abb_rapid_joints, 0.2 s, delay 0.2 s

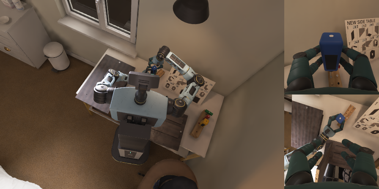R joints 72 32 -66 104 -105 95 -25, 481 -67 1202, 13 17 -98, 2 -99 -17, 50, tips 18 -33 131, 19 33 131, -19 33 131, -19 -34 131. L joints 55 6 -118 52 -69 -33 -116, 578 -80 961, 72 -64 -26, -67 -75 0, 34, tips 19 24 130, 19 -26 131, -19 -26 131, -19 24 131. Torso joints 911. Base. Camera -350 6 2448, 41 -1 -91, 15 -98 8
T_ROB_R: MoveAbsJ [71.9,32.1,-65.7,103.5,-105.0,95.4,-25.0], vmax, fine, tool0;
T_ROB_R: g_MoveTo 49.8;
T_ROB_R: Set_thumb [18.4,-33.1,130.9];
T_ROB_R: Set_index [18.6,33.0,130.9];
T_ROB_R: Set_middle [-18.6,33.2,130.8];
T_ROB_R: Set_ring [-18.6,-33.6,131.1];
T_ROB_L: MoveAbsJ [55.4,5.6,-117.7,52.1,-68.6,-33.1,-115.9], vmax, fine, tool0;
T_ROB_L: g_MoveTo 34.3;
T_ROB_L: Set_thumb [18.8,24.3,130.4];
T_ROB_L: Set_index [18.6,-26.2,130.6];
T_ROB_L: Set_middle [-18.6,-26.4,130.7];
T_ROB_L: Set_ring [-18.6,24.1,130.8];
Set_torso [911.5];
Set_base [0.0,0.0,0.0];

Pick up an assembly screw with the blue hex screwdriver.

T_ROB_R: MoveAbsJ [71.9,32.0,-65.7,103.3,-105.0,95.4,-25.1], vmax, fine, tool0;
T_ROB_R: g_MoveTo 50.2;
T_ROB_R: Set_thumb [18.4,-33.0,130.9];
T_ROB_R: Set_index [18.6,33.6,131.0];
T_ROB_R: Set_middle [-18.6,33.1,130.9];
T_ROB_R: Set_ring [-18.6,-33.5,131.0];
T_ROB_L: MoveAbsJ [55.3,5.3,-117.7,51.6,-68.6,-32.8,-115.9], vmax, fine, tool0;
T_ROB_L: g_MoveTo 19.3;
T_ROB_L: Set_thumb [18.7,-13.0,112.2];
T_ROB_L: Set_index [17.6,27.7,83.7];
T_ROB_L: Set_middle [-18.6,28.2,86.0];
T_ROB_L: Set_ring [-19.6,-29.1,88.7];
Set_base [-0.1,0.1,0.0];
